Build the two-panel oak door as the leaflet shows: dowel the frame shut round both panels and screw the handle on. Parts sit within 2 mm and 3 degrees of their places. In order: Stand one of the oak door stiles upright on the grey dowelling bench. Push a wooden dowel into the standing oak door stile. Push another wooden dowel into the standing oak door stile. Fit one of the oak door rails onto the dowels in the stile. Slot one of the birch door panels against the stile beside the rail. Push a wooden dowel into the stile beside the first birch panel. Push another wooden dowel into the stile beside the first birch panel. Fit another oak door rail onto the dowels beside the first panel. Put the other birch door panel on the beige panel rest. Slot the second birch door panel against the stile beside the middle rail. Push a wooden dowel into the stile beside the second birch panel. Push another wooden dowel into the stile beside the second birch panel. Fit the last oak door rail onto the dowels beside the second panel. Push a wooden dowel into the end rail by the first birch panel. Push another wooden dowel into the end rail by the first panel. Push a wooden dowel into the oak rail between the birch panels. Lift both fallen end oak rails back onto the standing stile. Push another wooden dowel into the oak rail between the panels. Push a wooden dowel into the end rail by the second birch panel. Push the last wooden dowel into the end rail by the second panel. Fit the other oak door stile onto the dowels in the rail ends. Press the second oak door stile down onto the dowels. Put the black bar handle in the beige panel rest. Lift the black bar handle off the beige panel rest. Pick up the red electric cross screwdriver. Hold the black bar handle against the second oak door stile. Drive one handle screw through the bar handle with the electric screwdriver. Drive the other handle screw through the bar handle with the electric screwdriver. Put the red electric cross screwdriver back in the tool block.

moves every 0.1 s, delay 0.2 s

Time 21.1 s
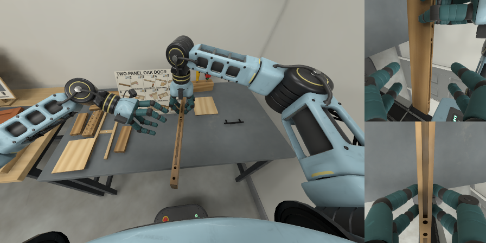C551 R503591341502600499600498492012t519486630i519514631m481514631r481486631e570545308 L482581315585551492551414495076t519546631i519453631m481454631r481546631e385565262

L498500498500499501500
L484502496497492509500
L467504494493484518500
L454505492490478525500
L449505492489476527500
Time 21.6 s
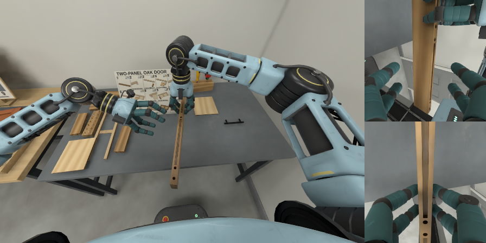C551 R503591341502600499600498492012t519486630i519514631m481514631r481486631e570544308 L477582314581558497558419502076t519546631i519454631m481454631r481546631e382562259

L448506493488475528500
L448506493488475528500
L448507494488475529500
L448507494488475529500
L448507494488475529500
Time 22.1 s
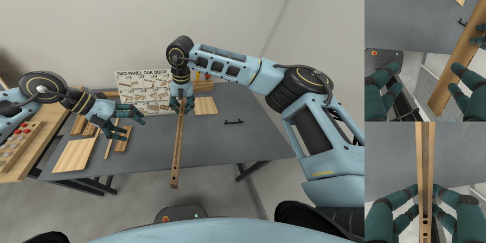C551 R503591341502600499600498492012t519486630i519514631m481514631r481486631e571545308 L457585313555583509576446535076t519546631i519454631m481454631r481546631e378555251

L448507493487475529500
L449507494487475529500
R500500497499502500500 L452507494488476528500e503494512
R495508487500511500500 L466504496492483521500
R490518475500521501500
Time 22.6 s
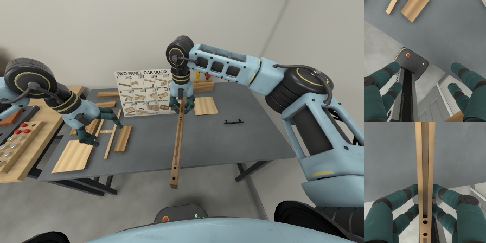C551 R503591341502600499600498492012t519486630i519514631m481514631r481486631e571545308 L433589311515599505571486569076t519546631i519454631m481454631r481546631e378552250

R486526465500529501500
R485529462500533501500
R484529462500534501500
R483529462500534501500e493510501 L501500499
R483529462499534501500t500525487i500461472m500462472
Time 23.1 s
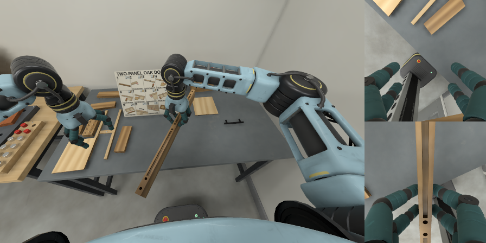C551 R498600330501600499591498459012t519486630i519514631m481514631r481486631e571548308 L426590310500600501564499577076t519546631i519454631m481454631r481546631e378551252

R484529462499534501500
R484529461500534501500
R484529462500534501500
R484529462500534501500
R484529462500533501500
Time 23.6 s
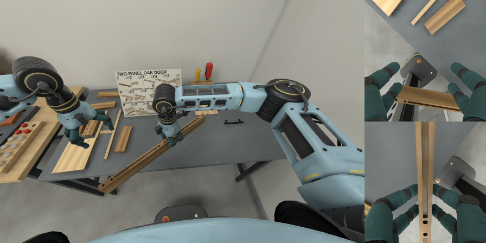C551 R490614315501600500560500420012t519486630i519514631m481514631r481486631e567553309 L426590310500600501564499577076t519546631i519454631m481454631r481546631e379551252

R484529462500533501500
R484527464500532501500
R489519474500523501500
hold
hold
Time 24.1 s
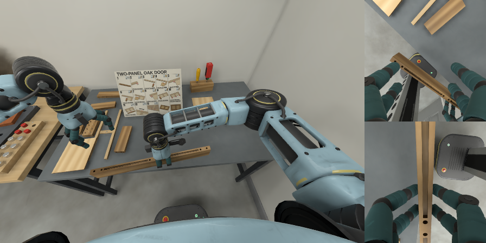C551 R482627299501600501513500401012t519486630i519514631m481514631r481486631e558562308 L426590310500600501564499577076t519546631i519454631m481454631r481546631e379551252

hold
hold
R501498499
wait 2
R501497499
hold
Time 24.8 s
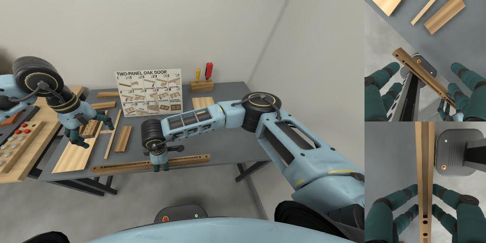C551 R482628298500600500510500400012t519486630i519514631m481514631r481486631e557563308 L426590310500600501564499577076t519546631i519454631m481454631r481546631e379551252

hold
hold
hold
B507495500
B518486500
B529476500
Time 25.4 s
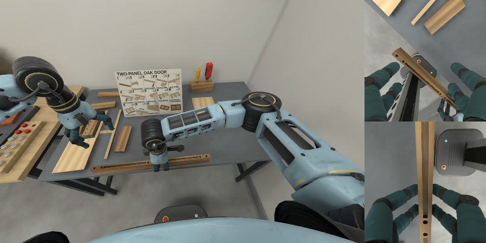C551 R482628298500600501510500400012t519486630i519514631m481514631r481486631e558563309 L427590310500600501564499577076t519546631i519454631m481454631r481546631e379551253

B538469500
B544464500
B546463501
B543466501
B536472500
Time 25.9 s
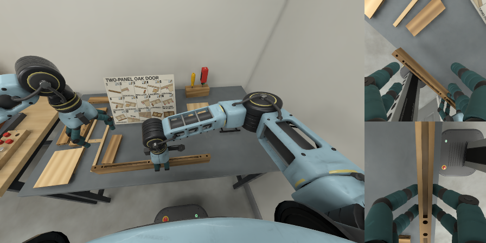C551 R482628298500600500510500400012t519486630i519514631m481514631r481486631e556563305 L427590310500600500564500577076t519546631i519454631m481454631r481546631e377551250

B526479500
B514488500
hold
hold
hold
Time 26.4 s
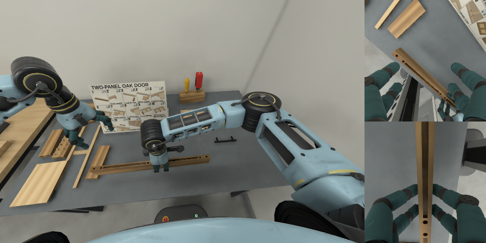C551 R482628297500600500510500400012t519486630i519514631m481514631r481486631e556562307 L426590309500600500564500577076t519546631i519454631m481454631r481546631e378551250

hold
hold
hold
hold
Rt500524488i500461471m500461472r500539472
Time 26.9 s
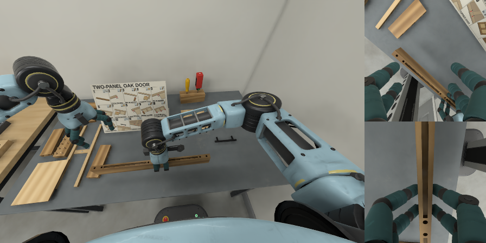C551 R482628298500600500510500400012t519486630i519514631m481514631r481486631e557563308 L426591310500600500564500577076t519546631i519454631m481454631r481546631e379551252

hold
hold
hold
hold
R501517499500500500500
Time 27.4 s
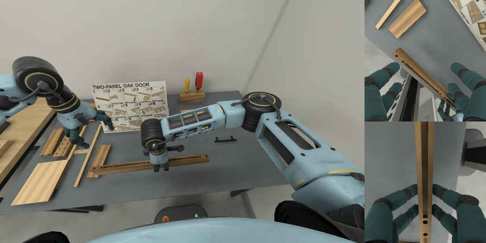C551 R482628298500600500510500400012t519486630i519514631m481514631r481486631e557563308 L426590310500600501564499577076t519546631i519454631m481454631r481546631e379551252

R501534498
R501545498
R502544498
R502539499
R502533499
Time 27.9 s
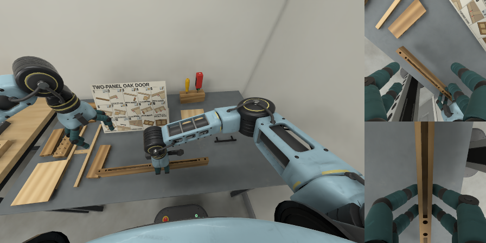C551 R482639298501600500510500400012t519486630i519514631m481514631r481486631e556567307 L426590310500600501564499577076t519546631i519454631m481454631r481546631e379551252

R501521499
R501510498
hold
hold
hold
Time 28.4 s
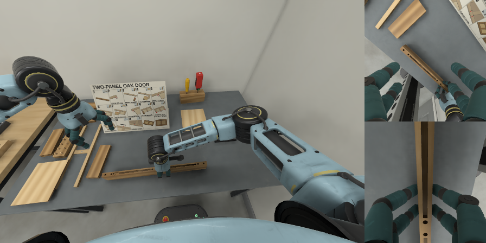C551 R482650298501600500510500400012t519486630i519514631m481514631r481486631e554573305 L426590310500600501564499577076t519546631i519454631m481454631r481546631e379551252

R501501500
R502504500500501502500
R502507500
R502507500
R501505499
hold
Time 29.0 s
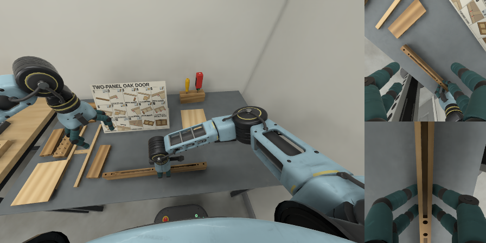C551 R482652298500600500509500400012t519486630i519514631m481514631r481486631e555574305 L426590310500600501564499577076t519546631i519454631m481454631r481546631e379551252

R501500499
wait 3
R501501499
hold
hold
Rt500513496i500478489m500478489r500522489 L481509488500492500500t500487501i500511500m500512500r500488500
Rt500501500i500501500m500501500r500501500 L461518477500485500500
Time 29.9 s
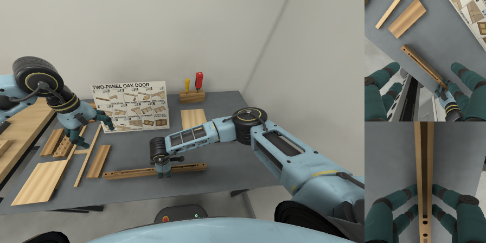C551 R482653298499600500509500400012t519486630i519514630m481514631r481486631e555574305 L426590310500600501564499577076t519546631i519454631m481454631r481546631e379551252

Rt500498500i500502500m500502500r500498500 L445525467500479500500t500488500i500511500m500511500r500488500
Rt500496500i500504500m500504500r500496500 L441527464500478500500t500488500i500512500m500512500r500488500
Rt500490500i500510500m500510500r500490500 L441527464500477500500t500488500i500512500m500512500r500488500
R502498499t500488500i500511500m500511500r500488500 L441527465500477501500t500488500i500512500m500512500r500488500
R503487500t500492500i500508500m500508500r500492500 L441527465500477501500t500492500i500513500m500513500r500488500
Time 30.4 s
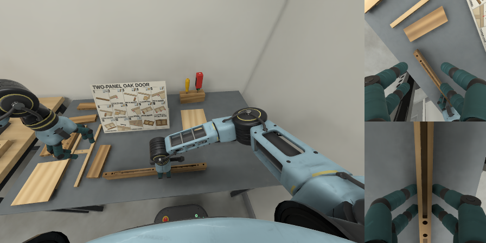C551 R482653298499600500509500400022t519480631i519519631m481519631r481480631e555575305 L406600299501600501541499591040t519526631i519470631m481471631r481529631e375550229

R505474501500499500500t500497500 L441527465500477501500t500494500i500511500m500506500r500495500e509490454
R513464504500496500500 L440527464500477500500t500495500i500506500m500506500r500495500e510493461
R523460507500493500500 L440527464500477500500t500496499i500504499m500505499r500495499
R537459511500489500500 L440527464500477501500t500490497i500513495m500515495r500485495
R549459515500486500500 L441527464499477501500t499500500i500502500m500502500r500498500
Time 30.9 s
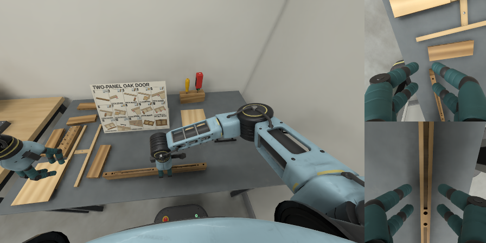C551 R485645299499600500511500401038t519472631i519527631m481527631r481473631e558572306 L383612286501600501512499599017t519516631i519483631m481482631r481519631e378547211

R557458518499484499500 L441527465499477501500t500502501i500499501r500501501
R561458520499483499500 L441527465500477501500
R562457520499482499500 L440527465500477501500e501502498
R563457520500482499500 L443526467500478501500e500505500
R563457519500482498500 L460518476500485502500
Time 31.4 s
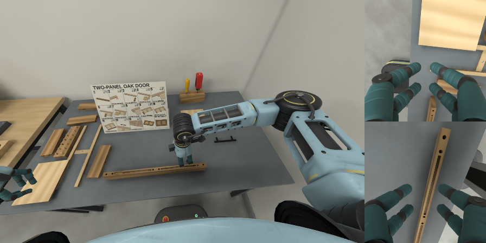C551 R505628306499600500532501405038t519472631i519527631m481527631r481473631e579560307 L357624272501600501478500598013t519515631i519486631m481485631r481515631e380545203

R563458519500482498500 L479508487500492502500
R563458520500481498500
R564458520499481499500
R564457520499482499500e539484462
R563457519500482499500
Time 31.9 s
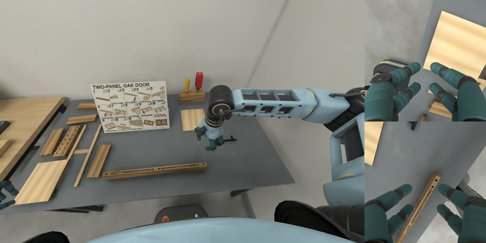C551 R531609314499600501556501417038t519472631i519527631m481527631r481472631e604550295 L343629264500600501462500592014t519515631i519485631m481485631r481515631e380545203

R563457519500482498500 L501500500
R560460518500482498500
R543472513500487499500
R524485507
hold
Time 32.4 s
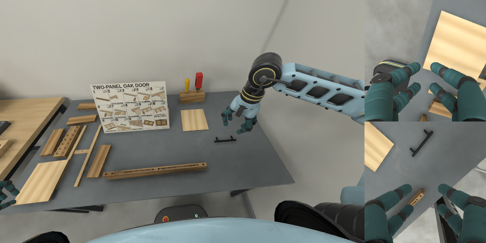C551 R558591323500600500576500435038t519472631i519527631m481527631r481472631e619545277 L343629265500600501462499592014t519515631i519485631m481485631r481515631e380545204

hold
hold
hold
hold
hold
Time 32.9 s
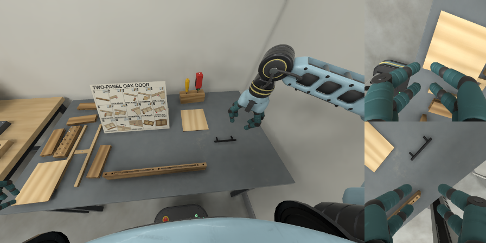C551 R560590324500600500578500437038t519472631i519527631m481527631r481472631e620545276 L343629265500600500462499592014t519515631i519485631m481485631r481515631e380545204

R501501499
hold
R501501499
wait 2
B501503497
B503513487
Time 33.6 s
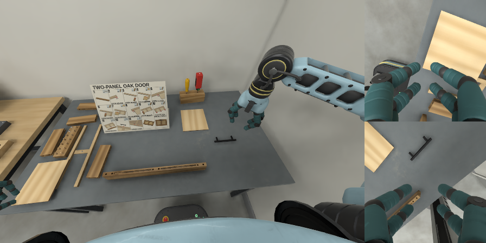C551 R560590324500600500578500437038t519472631i519527631m481527631r481472631e620545276 L343629265500600500462499592014t519515631i519485631m481485631r481515631e380545204

B506526474
B509538462
B511547453
B513553446
B514555444
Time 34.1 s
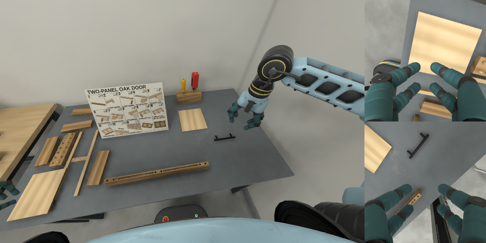C551 R560590324500600500578500437038t519472631i519527631m481527631r481472631e619545279 L343629265499600501462499592014t519515631i519485631m481485631r481515631e381545202

B513552447
B511546453
B509537462
B506525475
B502511489
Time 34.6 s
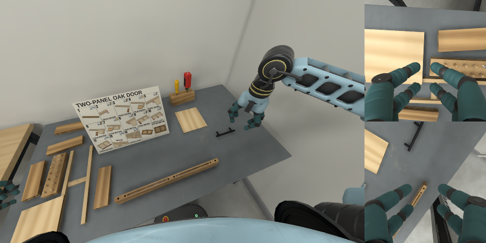C551 R561590324501600500578500437038t519472631i519527631m481527631r481472631e621545276 L344630265500600500462500592014t519515631i519485631m481485631r481515631e381545203

hold
hold
hold
hold
hold
